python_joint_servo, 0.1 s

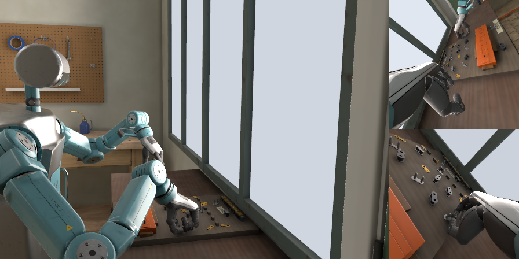R joints 49 37 -43 123 33 -87 40, 507 -150 17, 3 1 -100, 96 28 4, 0, tips 18 37 105, 20 53 107, 6 44 70. L joints 49 52 -19 119 81 -88 -10, 466 240 102, 0 0 -100, -57 82 0, 15, tips 17 -25 106, 17 -68 108, 6 -43 74. Torso joints 234. Base. Camera 310 -1067 445, 24 96 -13, 97 -24 1
right.servo_j([0.856, 0.651, -0.750, 2.149, 0.570, -1.524, 0.690])
right.gripper.move(0.000)
right.move_thumb(0.018, 0.037, 0.105)
right.move_index(0.020, 0.053, 0.107)
right.move_middle(0.006, 0.044, 0.070)
left.servo_j([0.855, 0.914, -0.336, 2.082, 1.407, -1.535, -0.174])
left.gripper.move(0.015)
left.move_thumb(0.017, -0.025, 0.106)
left.move_index(0.017, -0.068, 0.108)
left.move_middle(0.006, -0.043, 0.074)
torso.move(0.234)
base.move(0.000, 0.000, 0.000)

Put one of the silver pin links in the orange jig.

right.move_thumb(0.019, 0.041, 0.104)
right.move_index(0.020, 0.051, 0.105)
right.move_middle(0.006, 0.044, 0.067)
left.gripper.move(0.016)
left.move_middle(0.006, -0.043, 0.075)
